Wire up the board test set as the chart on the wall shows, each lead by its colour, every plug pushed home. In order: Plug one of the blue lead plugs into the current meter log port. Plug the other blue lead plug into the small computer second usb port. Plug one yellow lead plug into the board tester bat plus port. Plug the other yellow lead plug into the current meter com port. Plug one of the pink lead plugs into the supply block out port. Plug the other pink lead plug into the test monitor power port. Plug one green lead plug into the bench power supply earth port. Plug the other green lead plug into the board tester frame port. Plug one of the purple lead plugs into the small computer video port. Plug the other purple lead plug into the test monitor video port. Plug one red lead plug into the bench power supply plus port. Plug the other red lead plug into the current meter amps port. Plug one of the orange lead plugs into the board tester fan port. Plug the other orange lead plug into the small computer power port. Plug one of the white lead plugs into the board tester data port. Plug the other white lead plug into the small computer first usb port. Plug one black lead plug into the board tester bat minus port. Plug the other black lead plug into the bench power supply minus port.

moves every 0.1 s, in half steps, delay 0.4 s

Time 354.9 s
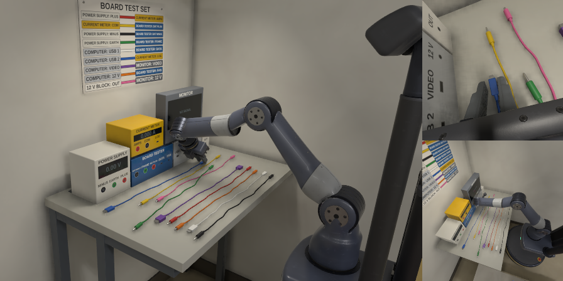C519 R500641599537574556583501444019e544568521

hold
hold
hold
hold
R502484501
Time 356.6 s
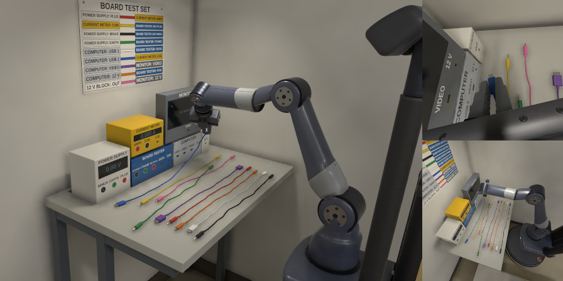C519 R503606600510578562598503481011e562550513

R465482439491468514500
R460490430488468514500
R458498426488468514500
R455500423491466514500
R453500422493466515500
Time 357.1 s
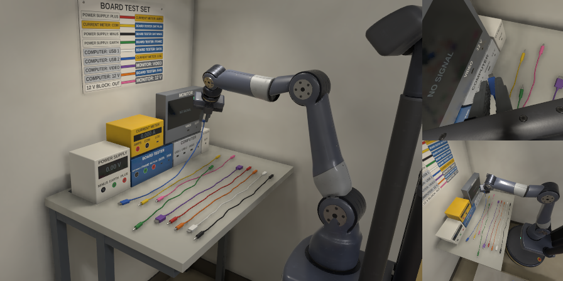C519 R497594590483581556598511513011e573543506

R455498423494468516500
R456498422494468516500
R456500422494468516500
R457502423496466517500
R463504435496468517500
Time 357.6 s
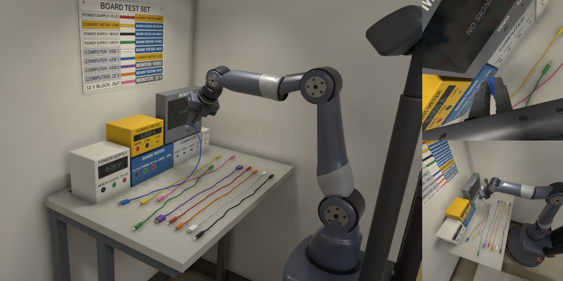C519 R483593567455580539586527544011e580539498

R464512444497468516500
R462534458501466514500
R461556472507468511500
R472552500514480502500
R485536521522490492500
